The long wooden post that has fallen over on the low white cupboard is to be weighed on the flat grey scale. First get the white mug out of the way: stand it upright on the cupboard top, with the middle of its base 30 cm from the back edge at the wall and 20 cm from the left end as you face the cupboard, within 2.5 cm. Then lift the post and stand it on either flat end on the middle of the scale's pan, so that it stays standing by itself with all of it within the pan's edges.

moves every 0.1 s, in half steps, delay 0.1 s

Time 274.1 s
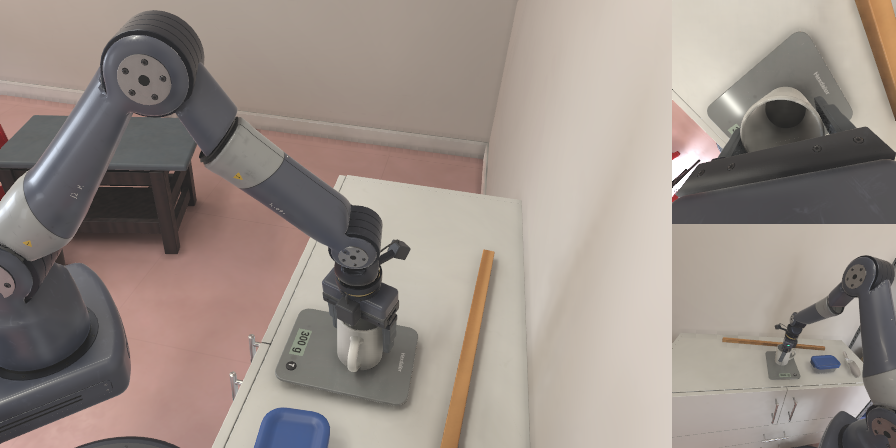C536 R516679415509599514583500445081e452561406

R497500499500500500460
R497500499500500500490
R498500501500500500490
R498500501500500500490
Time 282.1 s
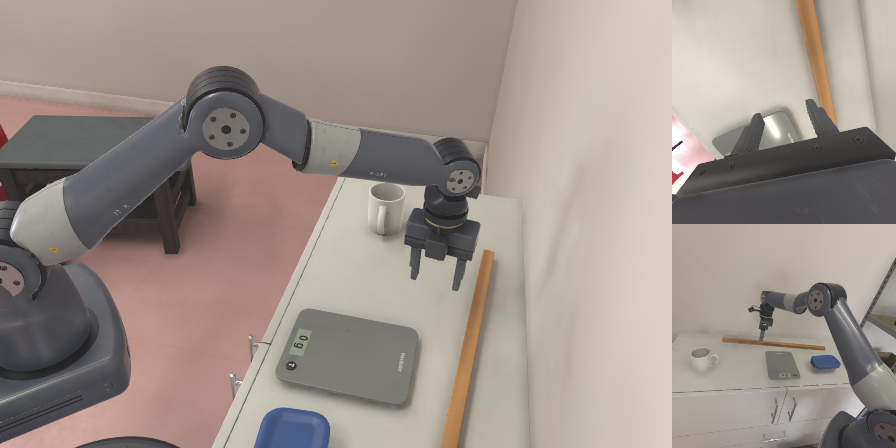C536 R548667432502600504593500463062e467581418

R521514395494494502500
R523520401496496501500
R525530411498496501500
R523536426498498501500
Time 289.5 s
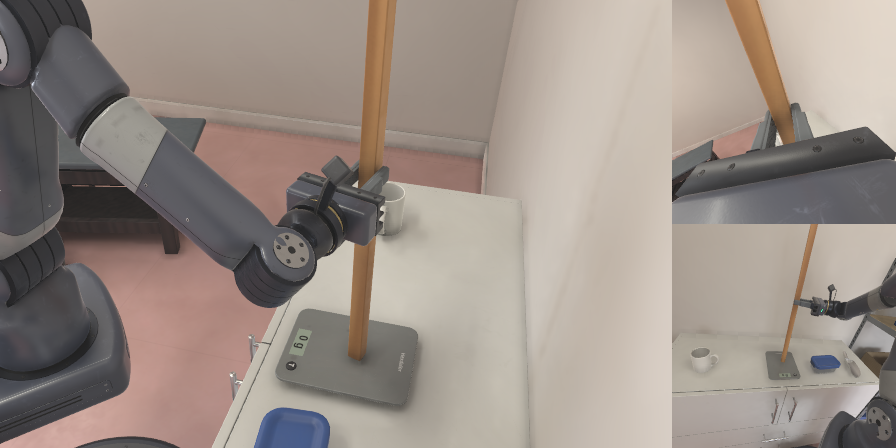C536 R516600416549500587587500451023e427546390

R498502501
R498508501501500497500
R499510498
R499510498
R498498501
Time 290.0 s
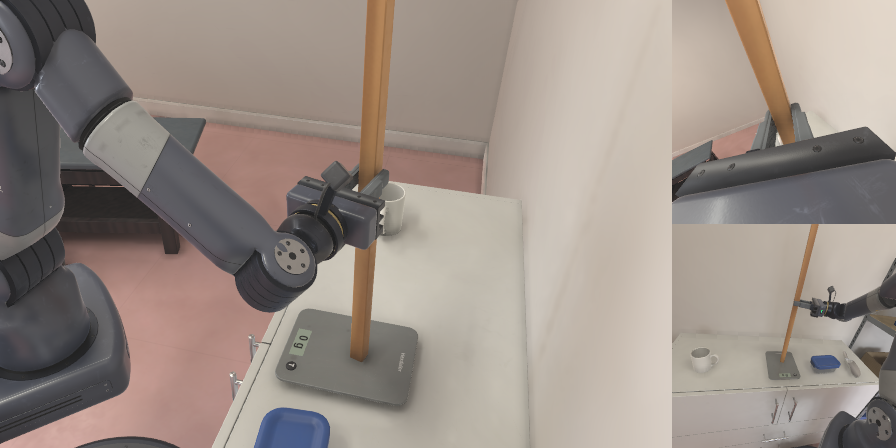C536 R516601416549499587587500451023e428547389

hold
hold
hold
hold
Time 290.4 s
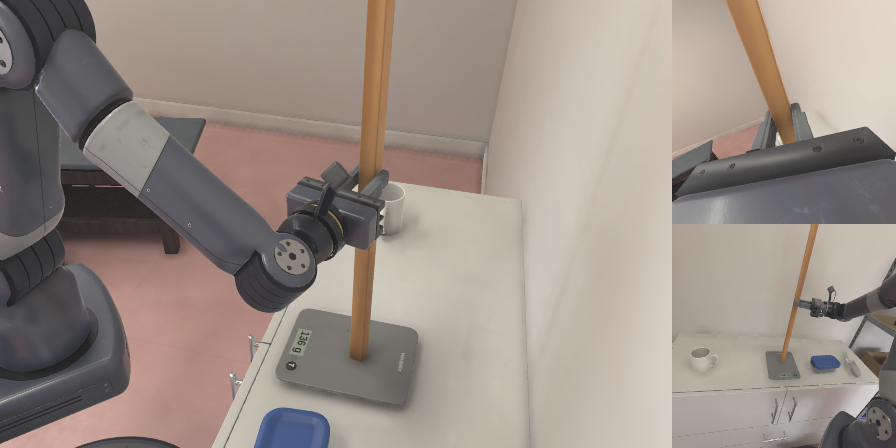C536 R516601416549499587587500451023e428547389

hold
R500500500500500500540
hold
hold
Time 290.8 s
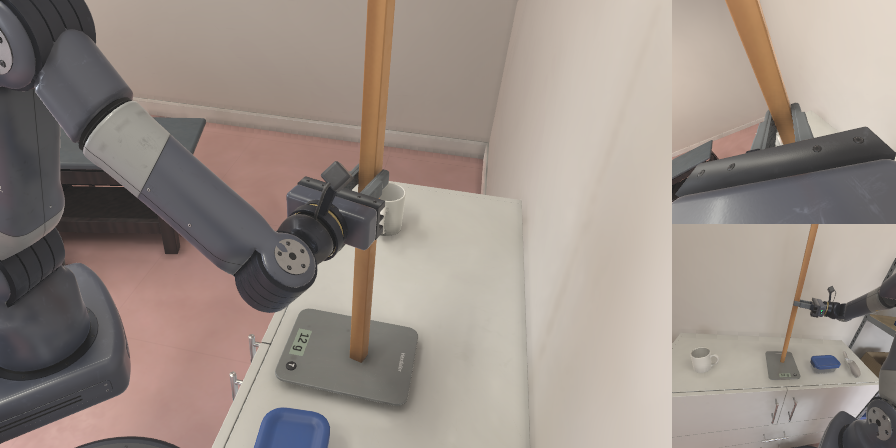C536 R516601416549499587587500451023e428547389

hold
hold
hold
hold
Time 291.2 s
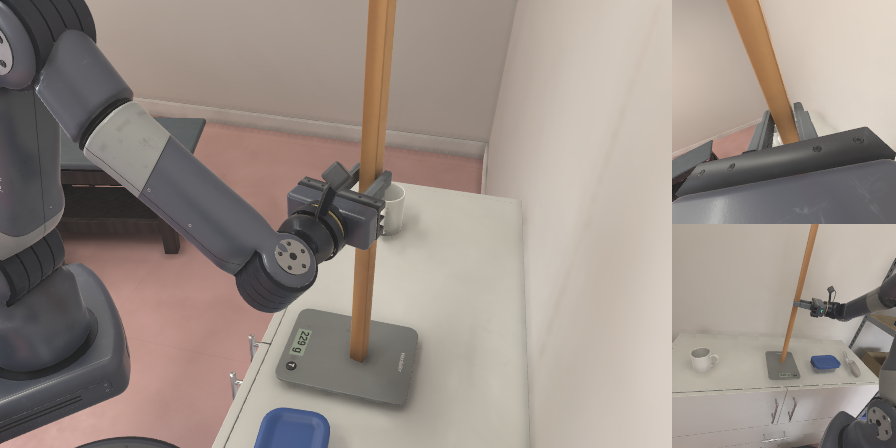C536 R516601416549499587587500451035e428547389

hold
hold
hold
hold
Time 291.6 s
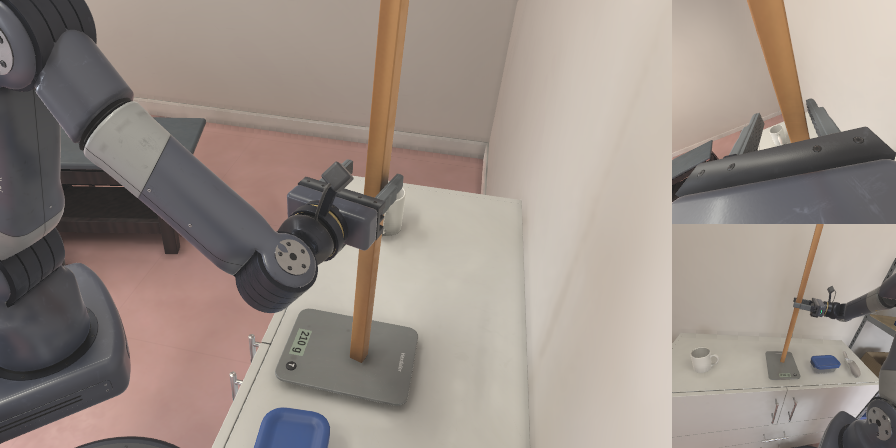C536 R516601416549499587587500451063e428547389

R498498501
hold
hold
hold
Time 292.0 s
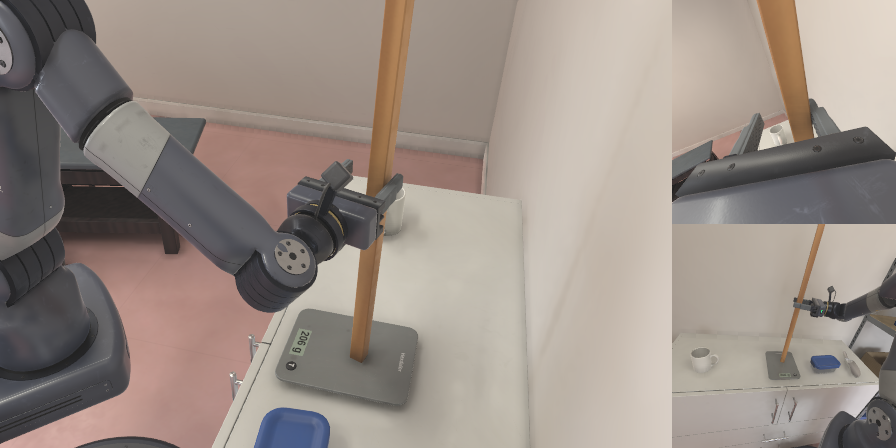C536 R516601416549499587587500451063e428547389

hold
hold
R499500498
hold
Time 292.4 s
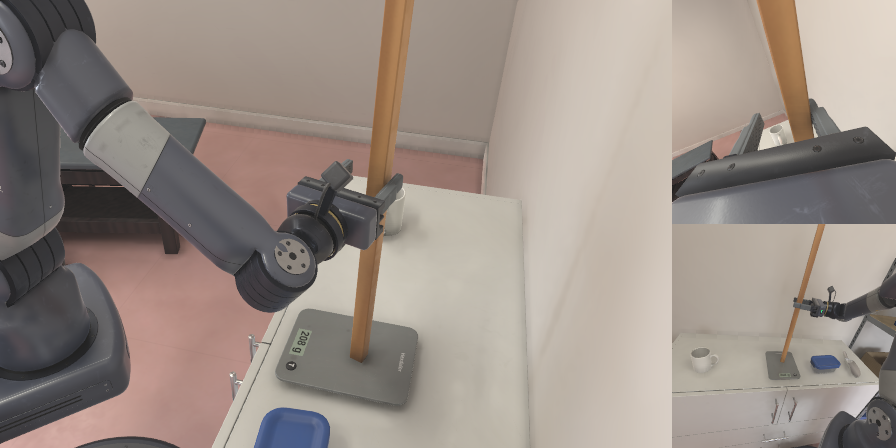C536 R516601416549499587587500451063e428547389

R500500500
hold
hold
R498500501500500500460
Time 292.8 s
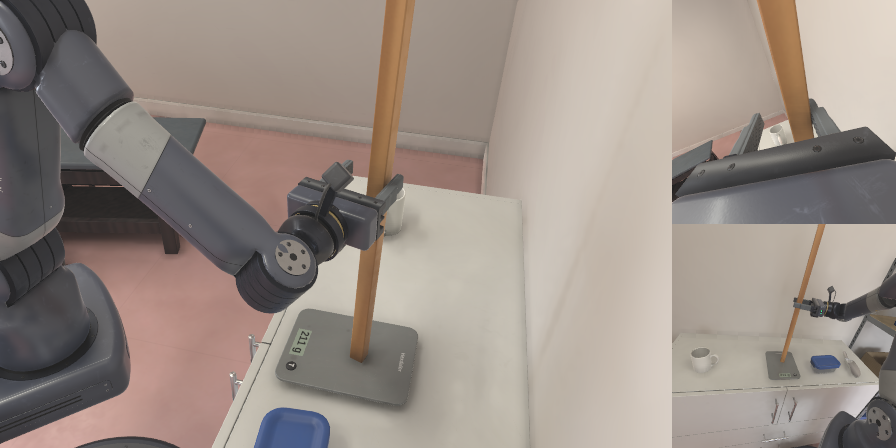C536 R516601415549499587587500451063e428547389

R498500501500500500460
R498498501500500500460
R500498500500500500460
R500500500500500500460
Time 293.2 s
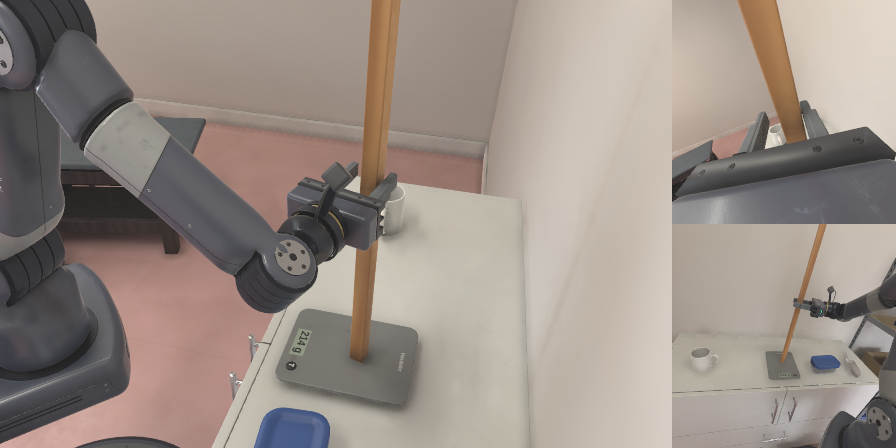C536 R516601416549499587587500451042e428547389

R500500500500500500467
hold
hold
R498498501
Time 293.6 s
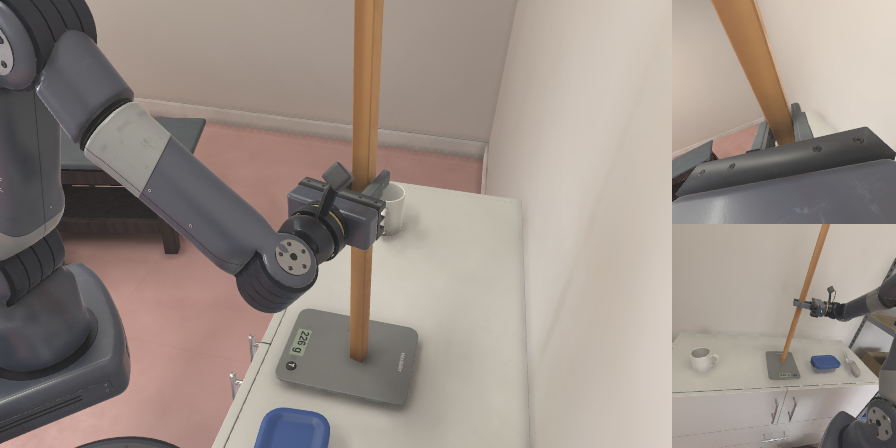C536 R516601416549499587587500451024e428547389

R499494503
R503490508498500501500
R506490511496500501500
R506492513494500502500
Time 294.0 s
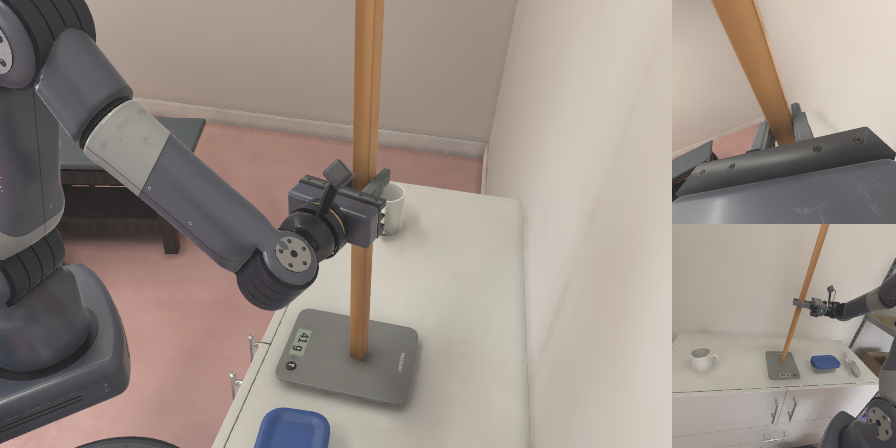C536 R516600416549500587587500451024e428547390

R506494513
R505496513496500501500
hold
hold
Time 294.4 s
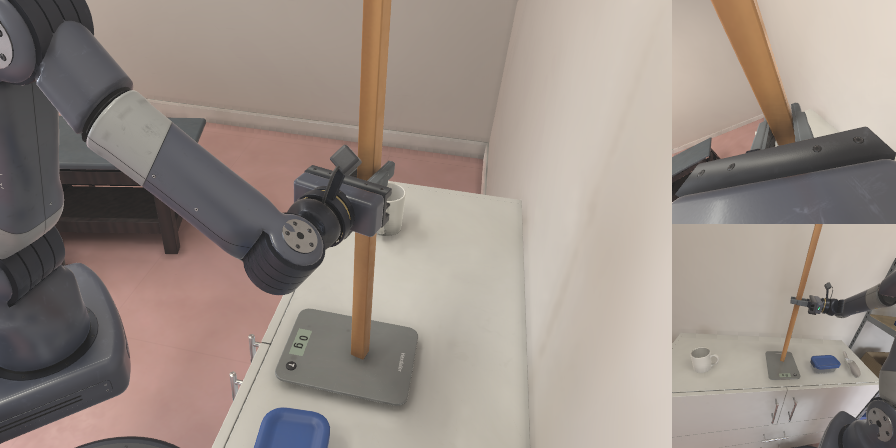C536 R518600419549504587587499451024e427546391

hold
R500500500
R501504502
R501508504
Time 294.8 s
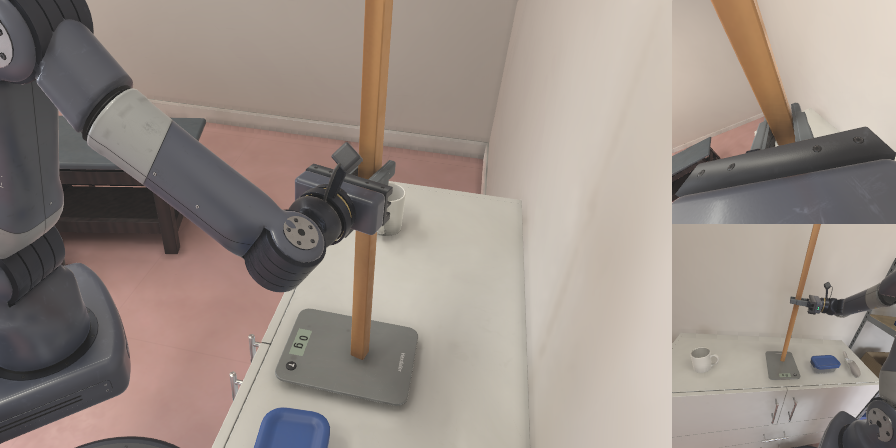C536 R518600419549504587587499451024e427546391

R499510503499500503500
R498510501
R498510501
R498498501
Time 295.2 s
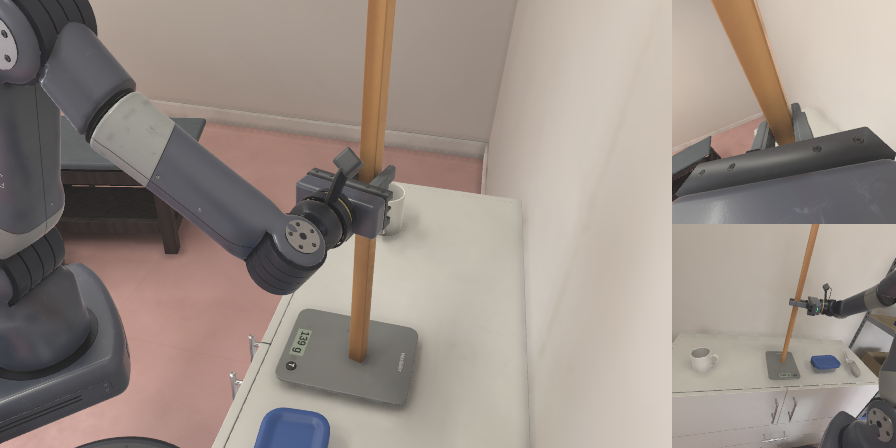C536 R518602420549505587587500451024e428546391

R500498500
hold
hold
hold
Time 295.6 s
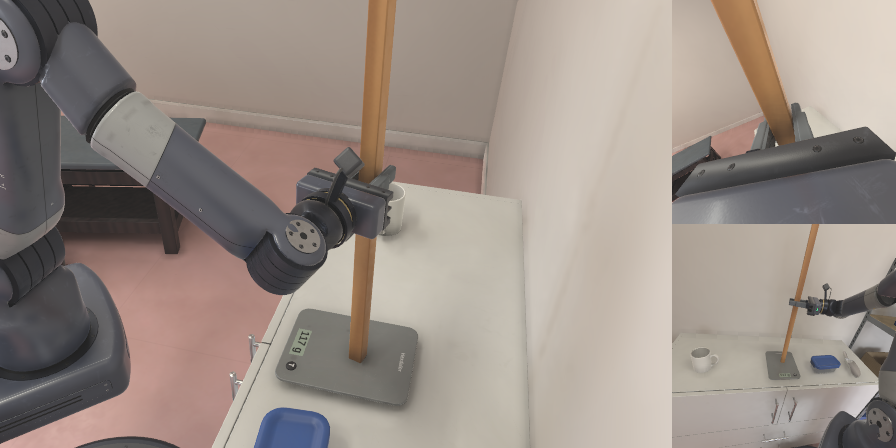C536 R518602420549505587587500451024e428546391

hold
R498498501500500500540
hold
hold
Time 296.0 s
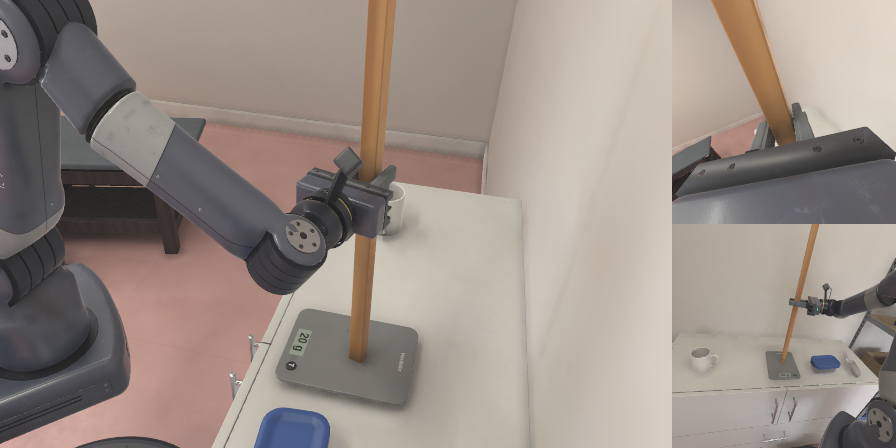C536 R518601420549505587587500451029e428546391

hold
hold
hold
hold
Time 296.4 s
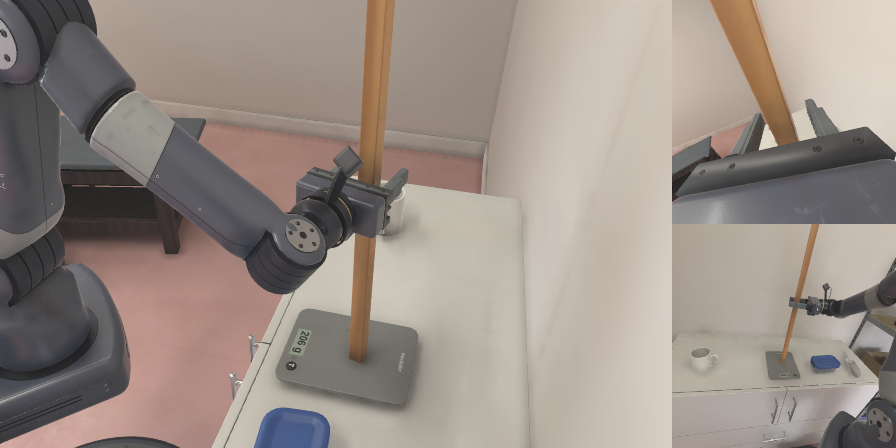C536 R518601420549505587587500451064e427546391

hold
hold
hold
hold
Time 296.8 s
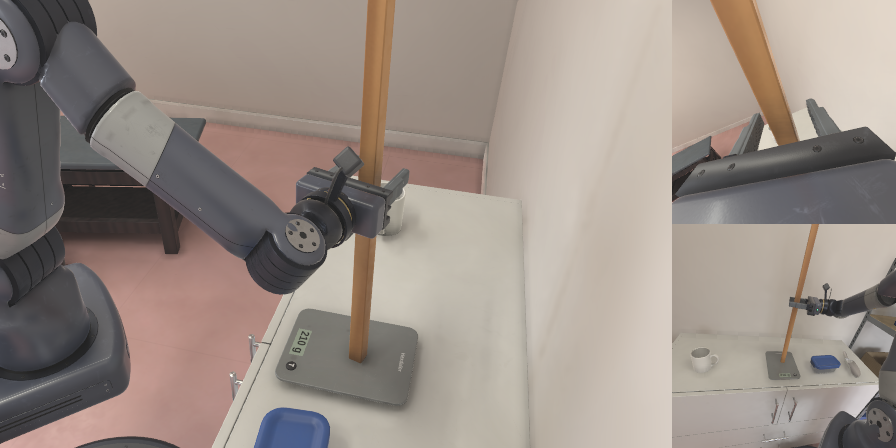C536 R518601420549505587587500451064e427546391

hold
hold
hold
R490500484500500500540
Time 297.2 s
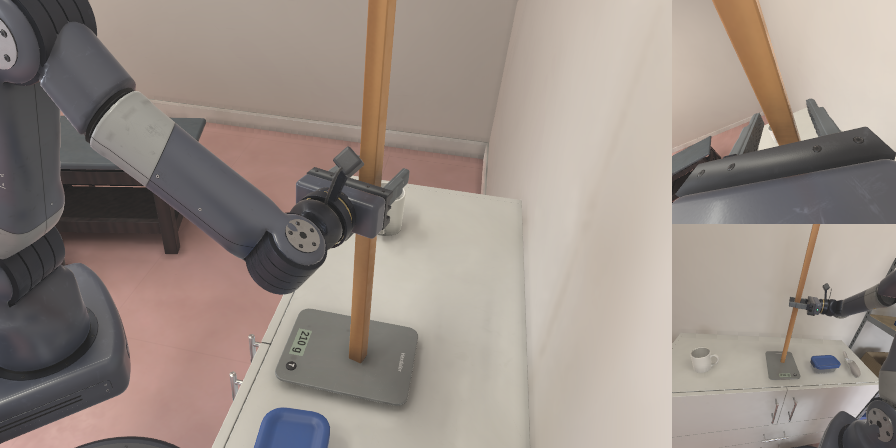C536 R518601420549505587587500451064e427546391

R479498465500500500540
R468496443499500498540
R461494431
R458496426
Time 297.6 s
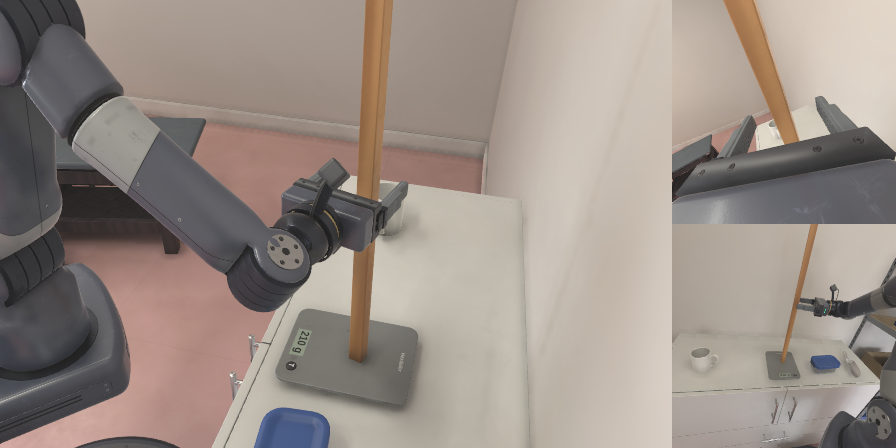C536 R513601411549505587587499451092e426546389

R458496428
R468496443
R479496463
R490498482
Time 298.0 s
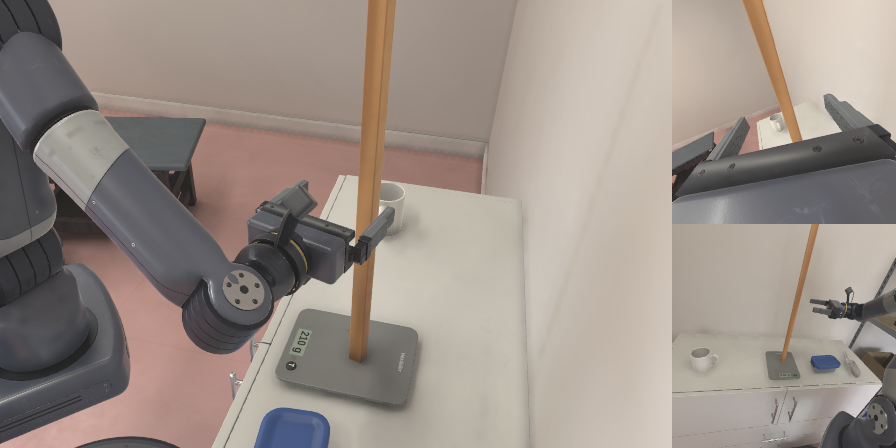C536 R505600397549505587587499451109e422546384

hold
hold
hold
hold
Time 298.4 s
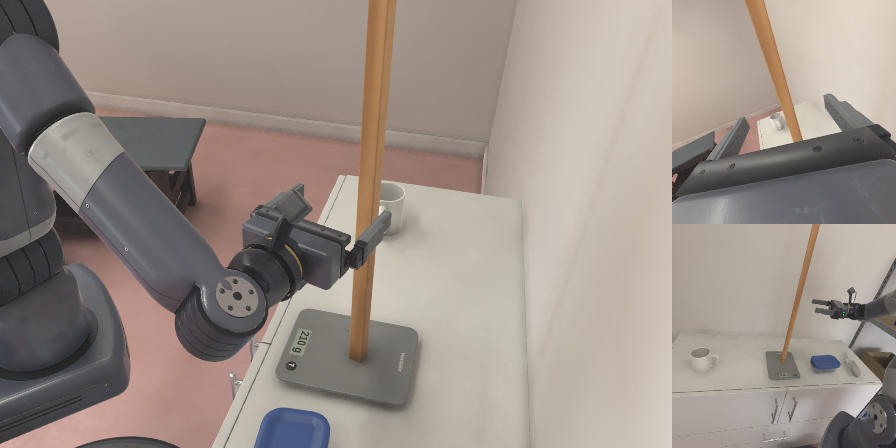C536 R505600396549505587587499451109e422546383

hold
hold
hold
hold
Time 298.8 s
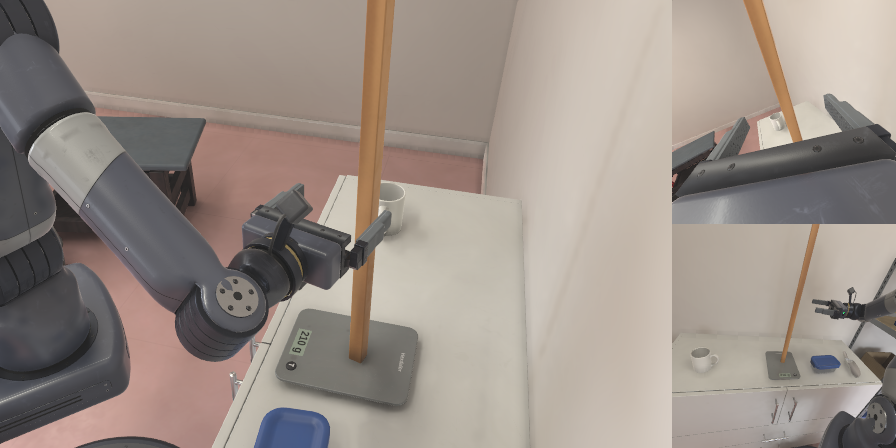C536 R505600396549505587587499451109e422546383

hold
hold
hold
hold
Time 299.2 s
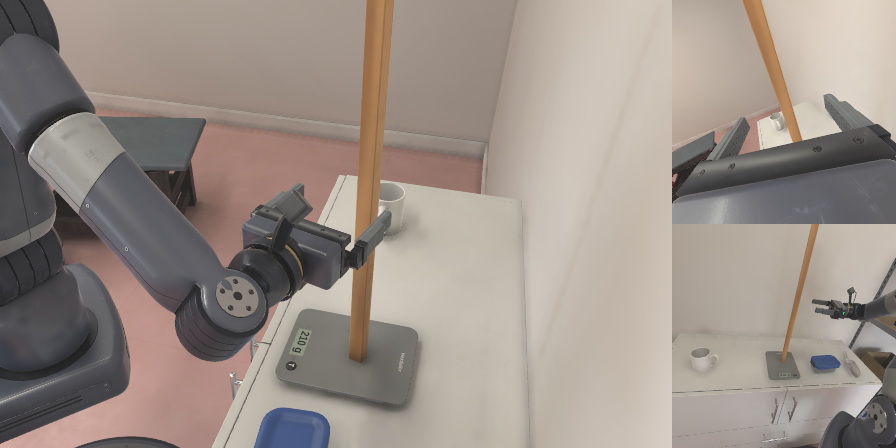C536 R505600396549505587587499451109e422546383

hold
hold
hold
hold
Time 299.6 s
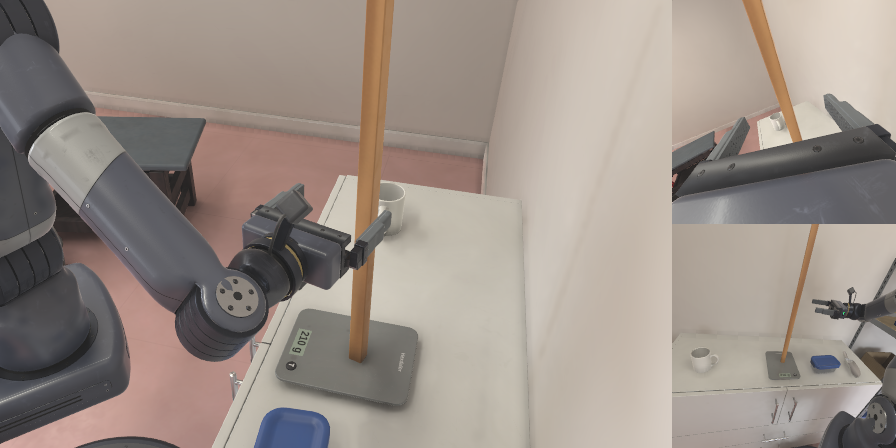C536 R505600396549505587587499451109e422546383

hold
hold
hold
hold
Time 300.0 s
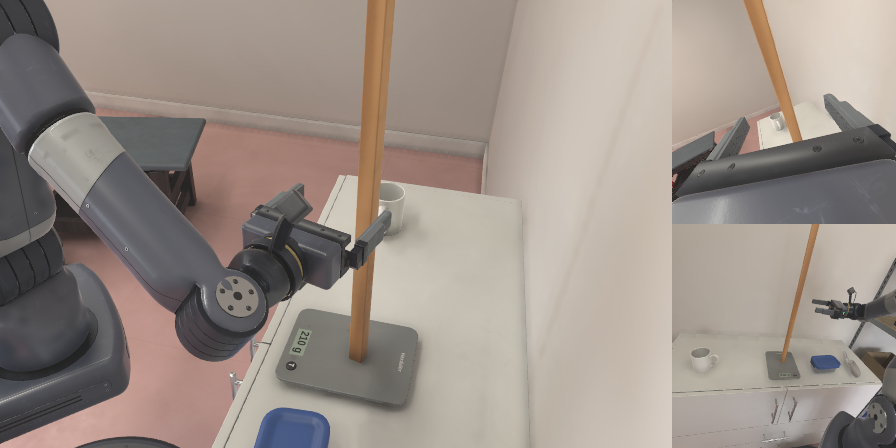C536 R505600396549505587587499451109e422546383

hold
hold
hold
hold
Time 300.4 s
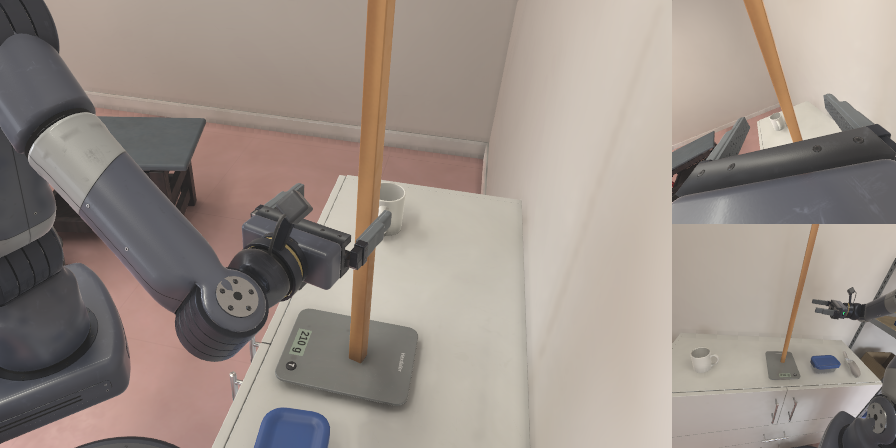C536 R505600396549505587587499451109e422546383

hold
hold
hold
hold
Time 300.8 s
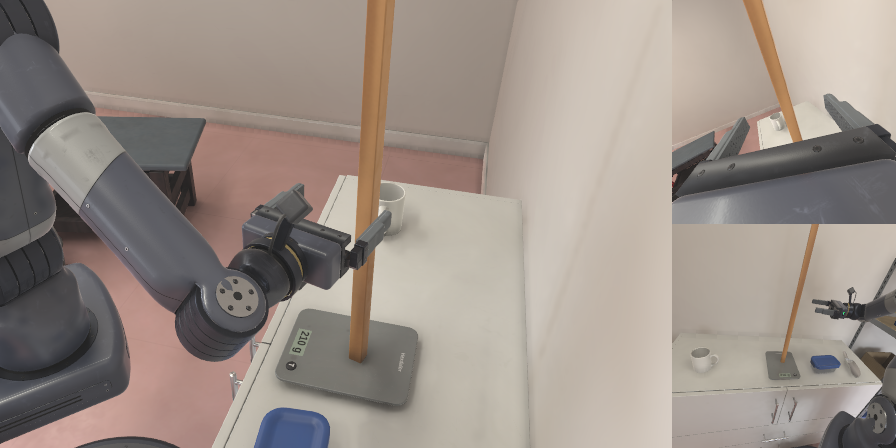C536 R505600396549505587587499451109e422546383

done
